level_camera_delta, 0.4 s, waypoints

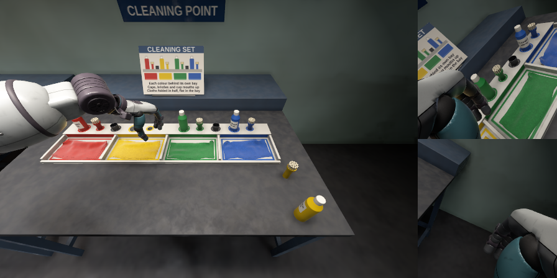R 746 376 224, 0 100 0, 20 0 98, 56, tips 22 20 153, 30 96 155, 6 96 154. L -239 425 460, -1 100 1, -46 0 -89, 56, tips 21 -20 153, 29 -96 154, 6 -96 154. Base. Head 0 46. Camera 636, 0 72 70, 100 0 0

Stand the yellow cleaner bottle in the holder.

R500500500500500500499t500500500i500499500 L650497433499526500501t500500500i500499500m500499500 B500500500 E500500
